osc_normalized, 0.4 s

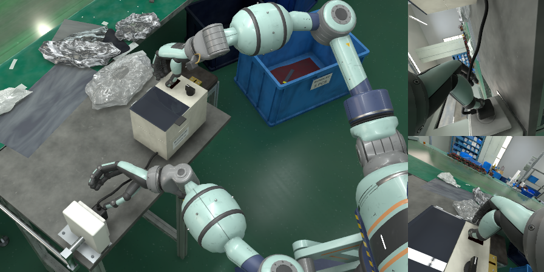R 568 -508 156, 21 7 -98, 73 -68 10, 18, tips 18 31 124, 21 64 125, 4 65 126, -12 65 122. L 733 -206 71, 83 40 -39, -45 89 -4, 45, tips 15 -17 125, 21 -76 125, 4 -77 125, -13 -77 122. Camera 571 362 1088, -8 -58 -81, -100 9 4

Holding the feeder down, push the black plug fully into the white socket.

[0.000, 0.000, 0.000, 0.000, 0.000, 0.000, 0.52, -0.017, -0.007, 0.000, 0.000, 0.000, 0.000, 0.000, 0.000, 0.000, 0.000, 0.000, 0.000, 0.050, 0.061, 0.000, 0.000, 0.000, 0.000, 0.07, 0.000, 0.000, 0.000, 0.000, 0.000, 0.000, 0.000, 0.000, 0.000, 0.000, 0.000, 0.000]
